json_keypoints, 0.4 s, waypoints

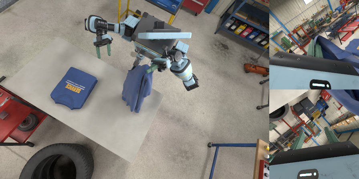R 539 -207 1299, 76 58 -29, -39 76 52, 68. L 566 96 1419, 89 -46 2, -31 -63 -71, 3. Base. Camera 979 119 2043, -40 -5 -91, -45 88 15
{"right": {"points": [447.5, -277.5, 1333.7, 555.7, -240.8, 1276.6, 521.5, -174.0, 1322.2]}, "left": {"points": [459.1, 151.1, 1416.7, 562.3, 89.1, 1410.7, 569.3, 103.3, 1426.8]}, "base": [0.0, 0.0, 0.000]}

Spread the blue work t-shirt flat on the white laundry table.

{"right": {"points": [450.3, -304.1, 1315.1, 557.8, -248.2, 1274.3, 503.0, -188.0, 1307.2]}, "left": {"points": [450.6, 152.0, 1461.2, 557.5, 97.1, 1453.2, 562.1, 107.4, 1470.3]}, "base": [-0.1, 0.0, 0.000]}
